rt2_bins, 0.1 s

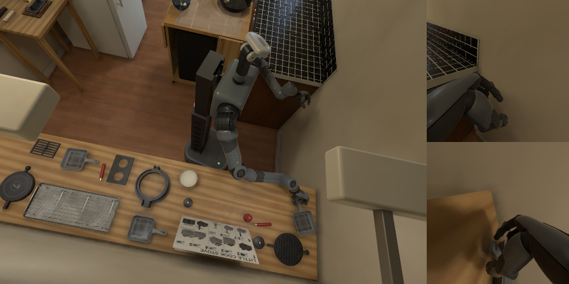R 732 -323 26, 35 -54 -76, 91 40 13, 30, tips 17 14 123, 26 78 125, 6 44 75, -13 40 67. L 528 304 202, 67 -26 -70, -36 -93 1, 15, tips 17 -25 124, 25 -68 125, 6 -44 75, -13 -40 67. Base. Camera 120 -716 1336, -6 38 -92, 91 40 11

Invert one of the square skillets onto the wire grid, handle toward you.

0 128 128 129 128 128 128 180 129 131 128 128 126 128 128 128 128 128 128 128 128 128 128 128 128 128 216 128 128 128 128 128 128 128 128 128 128 128 128 128 128 128
